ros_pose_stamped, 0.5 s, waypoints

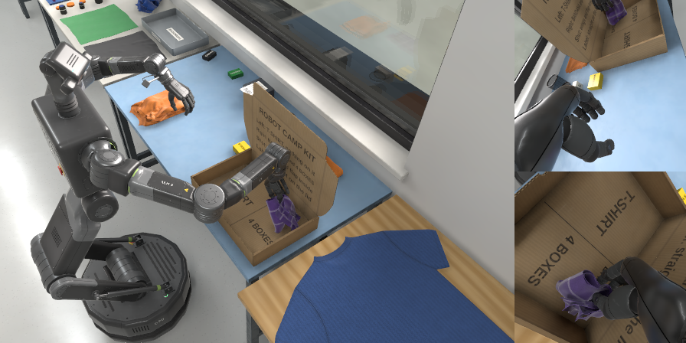R 527 -450 116, 11 -58 -81, 0 81 -59, 0, tips 17 47 121, 26 57 126, 3 53 124, -13 49 121, -28 51 110. L 445 162 172, 0 0 -100, -50 86 0, 43, tips 14 -18 125, 21 -76 125, 4 -76 125, -13 -77 122, -27 -79 109. Base. Camera -136 -1234 1385, 39 55 -74, 82 -57 1
right_pose: {position: {x: 0.5275, y: -0.4496, z: 0.1164}, orientation: {x: -0.015, y: 0.950, z: -0.308, w: 0.052}}
right_gripper: {position: 0.0000}
right_thumb: {thumb_x: 0.0172, thumb_y: 0.0474, thumb_z: 0.1213}
right_index: {index_x: 0.0262, index_y: 0.0573, index_z: 0.1263}
right_middle: {middle_x: 0.0029, middle_y: 0.0533, middle_z: 0.1243}
right_ring: {ring_x: -0.0130, ring_y: 0.0490, ring_z: 0.1213}
right_little: {little_x: -0.0277, little_y: 0.0511, little_z: 0.1096}
left_pose: {position: {x: 0.4447, y: 0.1615, z: 0.1719}, orientation: {x: -0.261, y: 0.965, z: 0.002, w: 0.001}}
left_gripper: {position: 0.0432}
left_thumb: {thumb_x: 0.0144, thumb_y: -0.0180, thumb_z: 0.1245}
left_index: {index_x: 0.0210, index_y: -0.0762, index_z: 0.1253}
left_middle: {middle_x: 0.0037, middle_y: -0.0763, middle_z: 0.1253}
left_ring: {ring_x: -0.0126, ring_y: -0.0767, ring_z: 0.1216}
left_little: {little_x: -0.0273, little_y: -0.0786, little_z: 0.1092}
base: {forward: 0.0000, left: 0.0000, turn_left: 0.000}

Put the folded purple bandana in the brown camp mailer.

right_pose: {position: {x: 0.5265, y: -0.4478, z: 0.1125}, orientation: {x: -0.013, y: 0.946, z: -0.319, w: 0.048}}
right_thumb: {thumb_x: 0.0192, thumb_y: 0.0706, thumb_z: 0.1082}
right_index: {index_x: 0.0199, index_y: 0.0376, index_z: 0.1179}
right_middle: {middle_x: 0.0041, middle_y: 0.0460, middle_z: 0.1206}
right_little: {little_x: -0.0277, little_y: 0.0510, little_z: 0.1096}
left_pose: {position: {x: 0.4446, y: 0.1615, z: 0.1720}, orientation: {x: -0.261, y: 0.965, z: 0.001, w: 0.002}}
left_gripper: {position: 0.0435}
left_thumb: {thumb_x: 0.0145, thumb_y: -0.0178, thumb_z: 0.1245}
left_index: {index_x: 0.0210, index_y: -0.0763, index_z: 0.1253}
left_middle: {middle_x: 0.0038, middle_y: -0.0768, middle_z: 0.1253}
left_ring: {ring_x: -0.0126, ring_y: -0.0769, ring_z: 0.1216}
left_little: {little_x: -0.0274, little_y: -0.0788, little_z: 0.1092}
base: {forward: 0.0002, left: 0.0000, turn_left: 0.000}
